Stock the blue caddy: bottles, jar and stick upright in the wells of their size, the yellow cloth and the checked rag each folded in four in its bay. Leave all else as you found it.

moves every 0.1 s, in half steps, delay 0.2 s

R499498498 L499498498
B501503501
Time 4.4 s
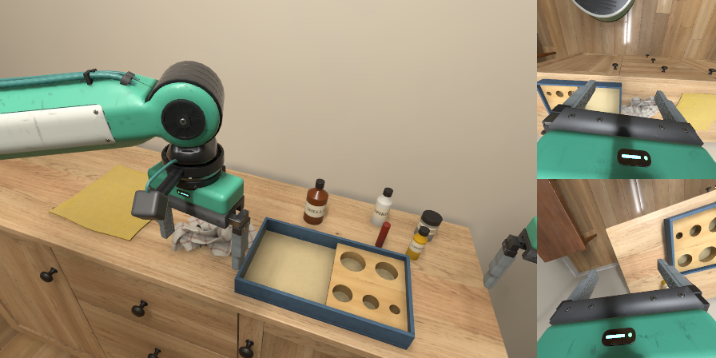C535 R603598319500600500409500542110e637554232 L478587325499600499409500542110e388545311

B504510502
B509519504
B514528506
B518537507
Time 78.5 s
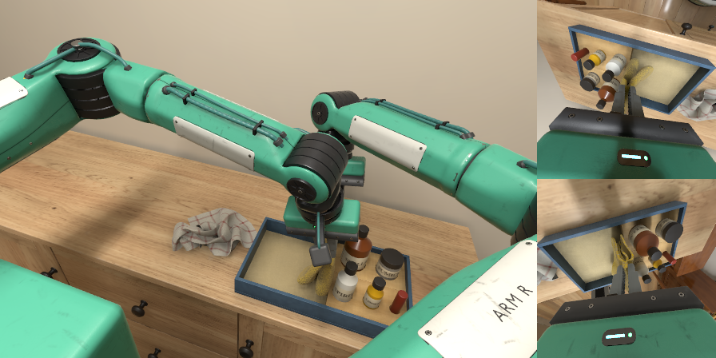C535 R537606365512594469593478470007e577549302 L530606344528594519407522530008e430542368

R509518495491500475500e470468529 L509520494491502473500
R509520495496500485500e482488519 L506522492494502485500
R505520497 L503520495498500494500
R501512498 L501512496
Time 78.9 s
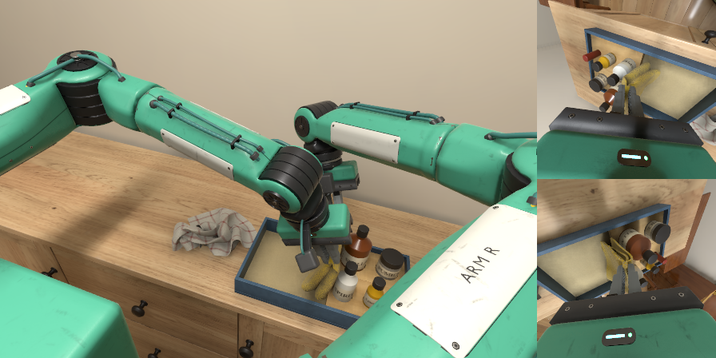C535 R540610365530588462587459472007e571541307 L533611343546588512413541528008e425548373

hold
hold
hold
hold
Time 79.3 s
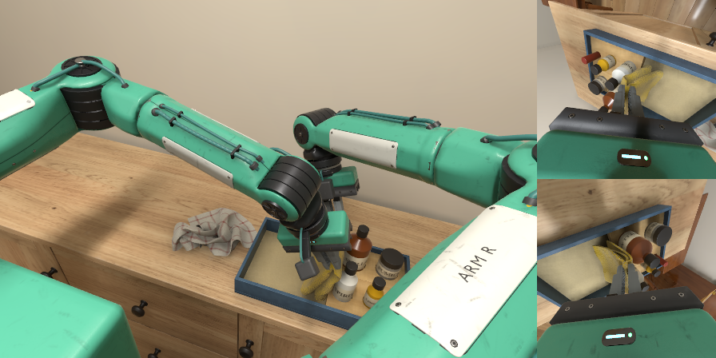C535 R540613364530588463586458472007e571541308 L534613343547588513414542528008e425550374

hold
R475498507 L475498507e478496512
R450498515 L450498515e458490522
R433500522 L435498520
R431504523 L433502520
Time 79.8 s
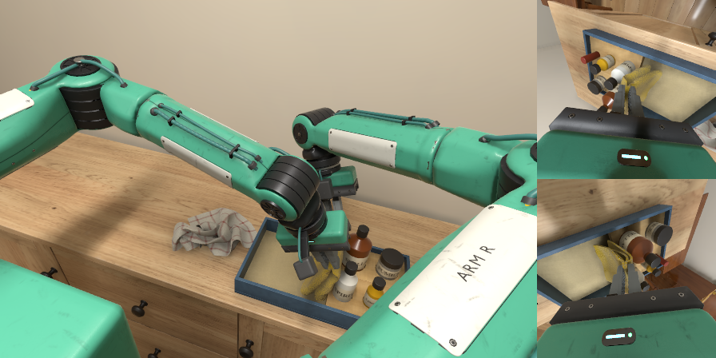C535 R539613365530588463587458472007e570541309 L532613343546588513413542528008e423549375

R437508519500500500500e462504543 L437508519
R443512517501500502500 L442514516501500502500
R454514512 L454514512
R469512508502500501500 L469512508501500502500
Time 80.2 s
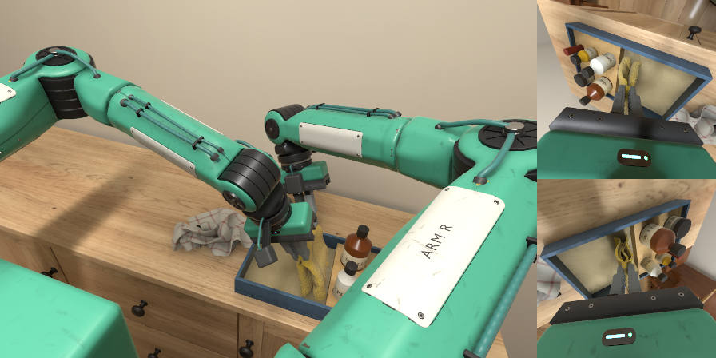C535 R525614369530588462586458472007e563542318 L518614348547587513414542528008e411548380

R485506504 L484506502
hold
hold
L498498499
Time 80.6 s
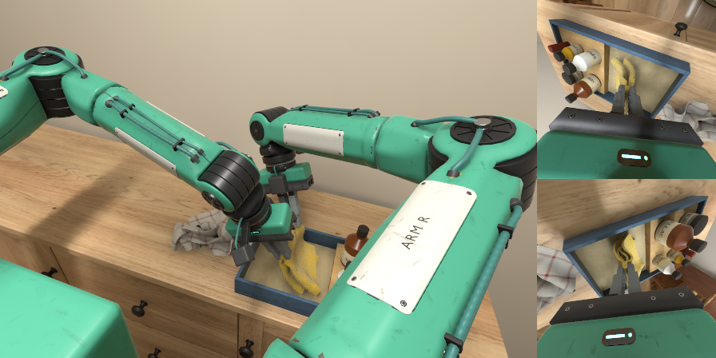C535 R518617371529588463587460472007e559543322 L511617350546588513413541528008e405549383

Le498498501
hold
hold
hold
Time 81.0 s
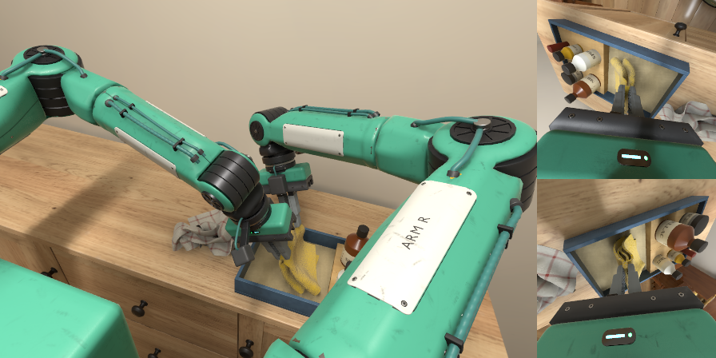C535 R518617371529588463587460472007e559543322 L511617350545588513413541528008e405549383

hold
R486514504501500502500 L486516502501500504500
R473532507502500506500 L473534507502500508500
R468546511503500510500 L467546509503500510500
R470550510506500513500e493530514 L467552509504500514500e501512502
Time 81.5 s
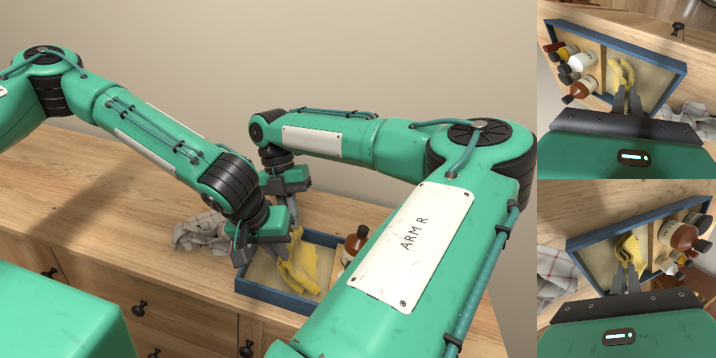C535 R516619372528589463588461472007e559544322 L510619351544589514412539528008e405549383

R475552507506500515500 L475552507506500515500e515508496
R482548503506500515500 L484548502506500515500
R490540501505500511500 L490540501503500512500
R494528502504500507500 L494528500502500508500
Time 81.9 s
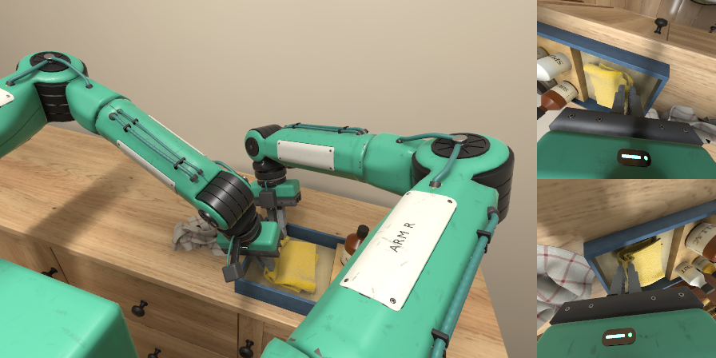C535 R511630374519592466591471471007e558550325 L504630353535592516409529529007e405551383

R496514501 L496514499
L498504499501500502500
L498504499
R500506500501500502500
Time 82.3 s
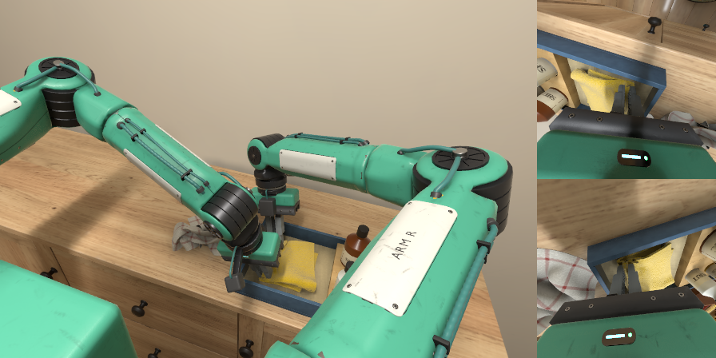C535 R510635374515593468592475471007e559554324 L503635353531593518408525529007e408554382

hold
R499506498502500501523 L498502499499500502523
hold
hold
R499500498500500500500
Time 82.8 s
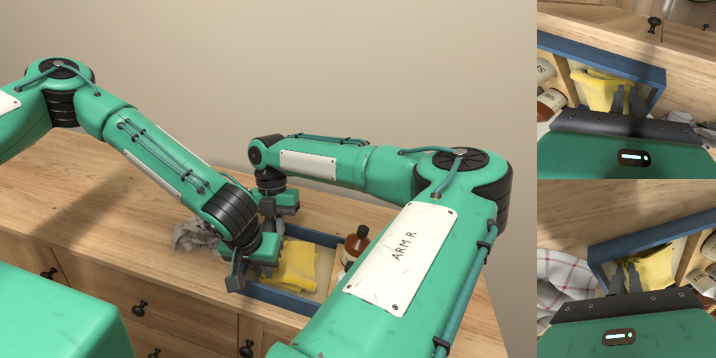C535 R510635374515594468592475470021e560555324 L503635353530594518408524529022e409554382

hold
hold
R501500498 L498494499
R501490498 L498472499
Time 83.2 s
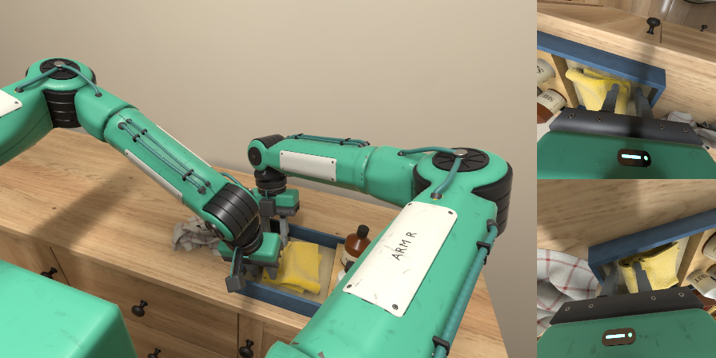C535 R510635374514594468592476470030e560555324 L503636353530594517407524529030e409554382

R499480498 L496450501500502500500
R498468501 L488442509502506499500e476466502
R499458504 L479446520502512501500e464466505
R499452511502502499500 L470460527502528508500
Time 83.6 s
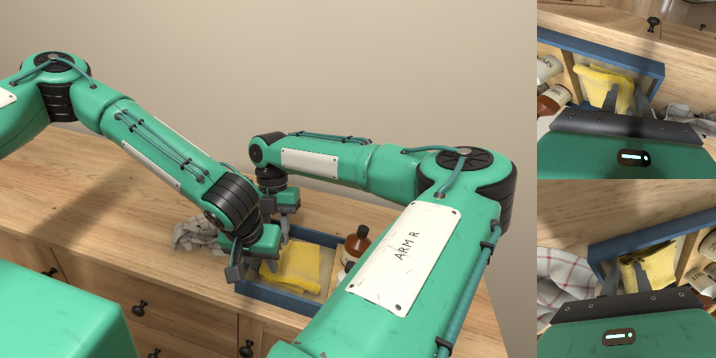C535 R510633374514594468592476470030e560554324 L503629353530594517408524530030e407551382

R496454518504504501500 L465476532503544512500
R498458530511510503500e496480499 L457492541504552514500
R500462539516518504500 L449502549504556514500
R498466546519520503500 L444506552504558515500
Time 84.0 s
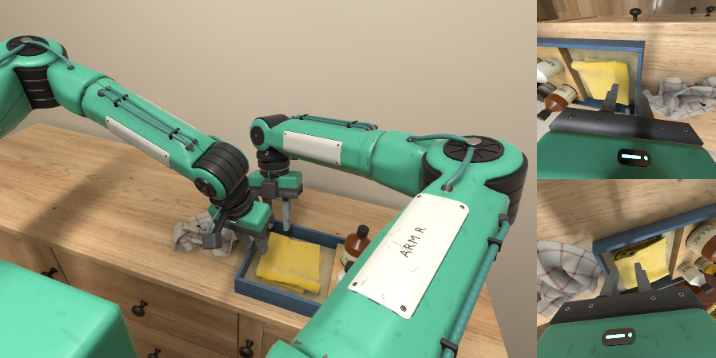C535 R510623377513595470592477468030e560550323 L497622359528595512417518552030e399546384

R498470552519522503500 L444506552506560515500
R500472554520520505500 L444504554506560515500e453512509
R501474551518518506500 L442504555504560515500e456506506
R500476546518516504500 L442506555504560515500
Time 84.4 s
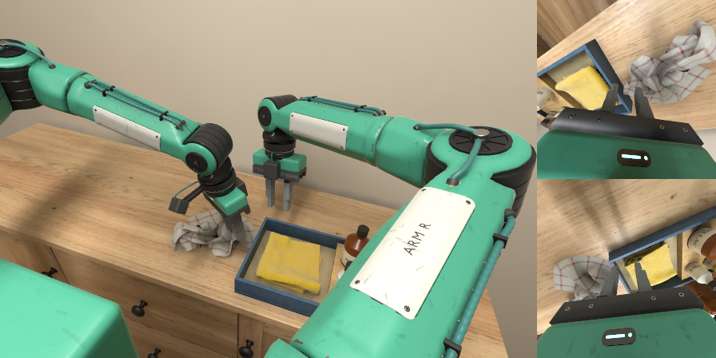C535 R510617388506598482586486451030e560547322 L485623371521598504445509583030e386549387

R500480539515514502500 L442506555506558515500
R501482533513512503500e491494506 L444506554506558515500
R501486527511510501500 L446504552504558515500
R499488521509508502500 L452504546504550514500
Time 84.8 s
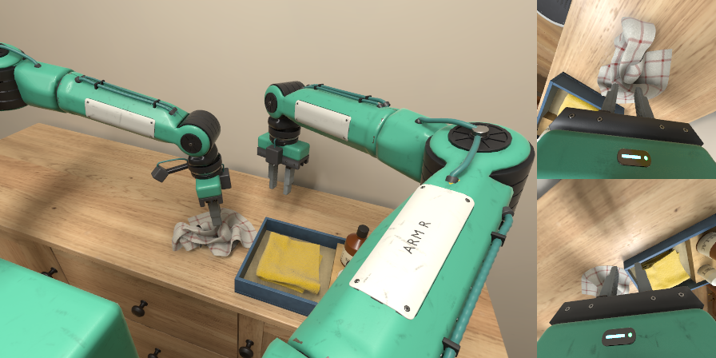C535 R510612398502600493580494441030e559546323 L472625383511599500485502599030e377550388

R498488517507508502500 L461502539505540511500
R499490513504506501500 L472502528504530507500e492500500
R500494508504504499500 L480500518502520506500e496494499
L488500507501510504500
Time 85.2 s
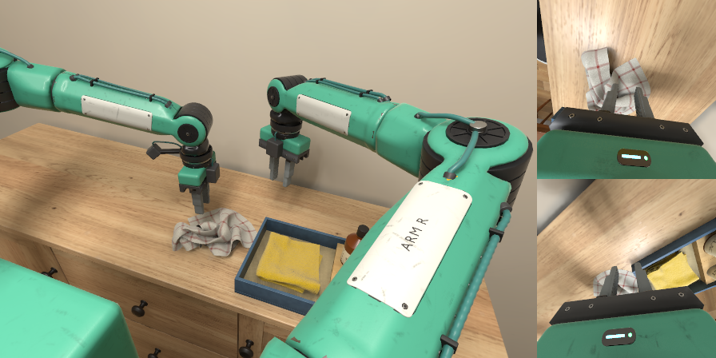C535 R510610403500600498576499435030e558545323 L463626392502600499520500598030e372552388

R499498498 L496498501
R499496498
hold
hold
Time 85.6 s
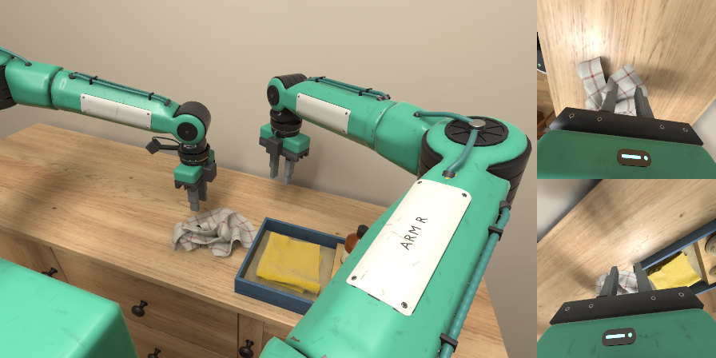C535 R510610404500600500576499435030e558545323 L461626394500600500526500596030e371551388

hold
hold
R498498499 L498500499
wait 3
L497524497500502500512
L495550497500504500500
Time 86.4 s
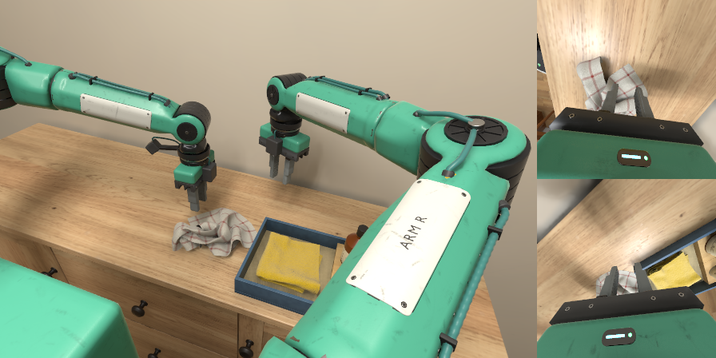C535 R510609404500600500576499435030e558544324 L461626394500600500526500597030e371551388

L495558497502504499500
L498550499501504498500
L499538496
L498528499
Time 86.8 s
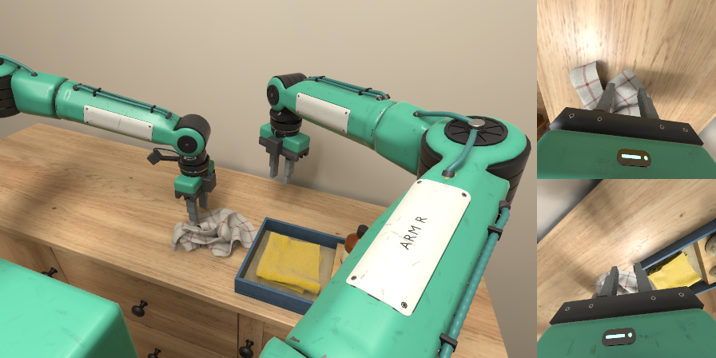C535 R510609404500600500576499435030e558544324 L460635394500600500528500596042e371556388

L499514498500500500500
L498508499
hold
hold
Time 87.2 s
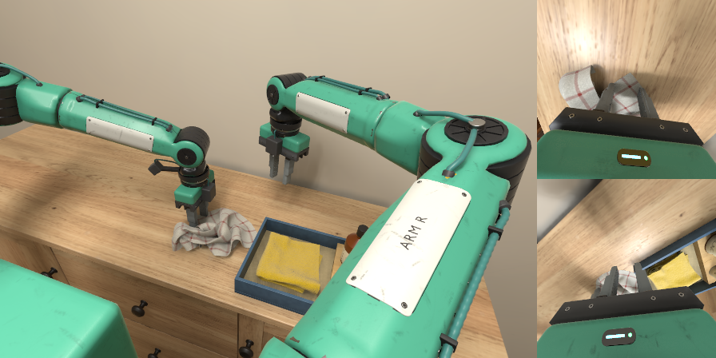C535 R510609404500600500576500435030e558544324 L460640394501600500529500596042e371559389

L498508499500500500490
L498508499500500500490
L498508499500500500490
L498508499502500499490
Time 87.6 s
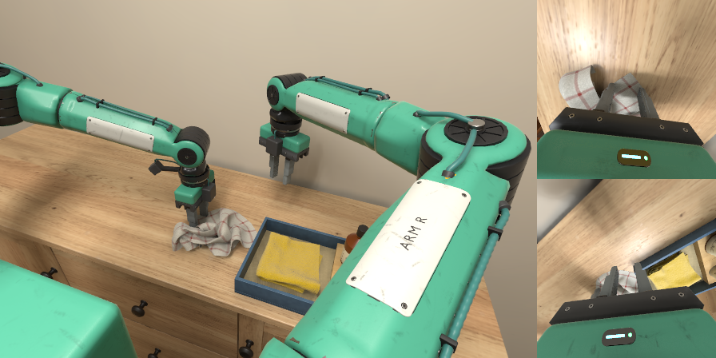C535 R510609404500600500576500435030e557545324 L460640394500600499529500596036e371559389

L498508499502500499490
L498508499501500502490
L498508501501500502491
L498508501500498500493
